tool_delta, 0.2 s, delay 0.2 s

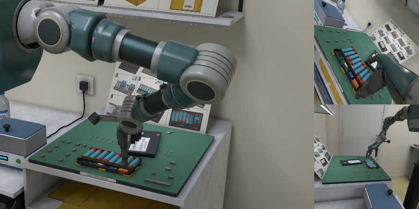R -74 601 1218, 0 99 14, -14 -14 98, 96, tips 15 -12 123, 23 102 125, 6 106 125, -10 40 66, -21 39 60. Base. Camera 677, 2 34 94, 100 -4 0

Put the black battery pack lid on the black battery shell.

R484536505502504469500t500500500i501503499m500499500r500500499l501500500 B500500500
